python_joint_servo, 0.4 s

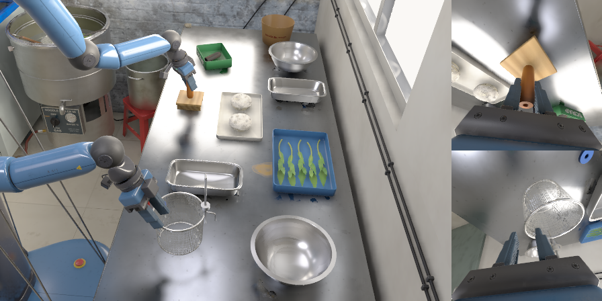R joints -10 -5 109 -8 -76 20, 510 -168 955, 49 -4 -87, 16 99 4, 36. L joints 41 18 72 0 -68 -1, 493 577 890, 28 24 -93, -65 76 0, 26. Torso joints 804. Base. Camera 690 -899 1796, -2 77 -64, 100 7 4
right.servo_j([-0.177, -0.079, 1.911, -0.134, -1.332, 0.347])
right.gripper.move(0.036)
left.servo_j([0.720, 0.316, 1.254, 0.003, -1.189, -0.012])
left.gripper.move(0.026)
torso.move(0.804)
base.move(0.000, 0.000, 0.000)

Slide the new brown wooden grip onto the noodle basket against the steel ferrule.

right.servo_j([-0.161, -0.019, 1.711, -0.132, -1.192, 0.350])
left.servo_j([0.716, 0.307, 1.389, 0.001, -1.314, -0.008])
left.gripper.move(0.000)
